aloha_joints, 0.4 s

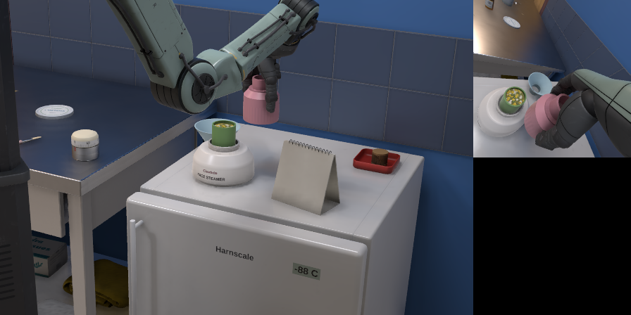R joints -20 25 88 33 -94 -58, 577 303 192, 2 0 -100, 8 100 1, 75, tips 20 7 149, 31 101 150, 8 101 149, -13 51 67. Torso joints 816. Base. Camera -297 -1174 731, 45 81 -37, 88 -47 3
[-0.340, 0.428, 1.534, 0.583, -1.636, -1.021, 0.65, 0.020, 0.007, 0.149, 0.031, 0.101, 0.150, 0.008, 0.101, 0.149, -0.013, 0.051, 0.067, 0.816, 0.000, 0.000, 0.000]

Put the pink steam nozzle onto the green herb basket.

[-0.412, 0.463, 1.511, 0.687, -1.879, -1.314, 0.52, 0.021, 0.049, 0.142, 0.029, 0.079, 0.147, 0.008, 0.081, 0.145, -0.013, 0.051, 0.067, 0.816, 0.000, 0.000, 0.000]
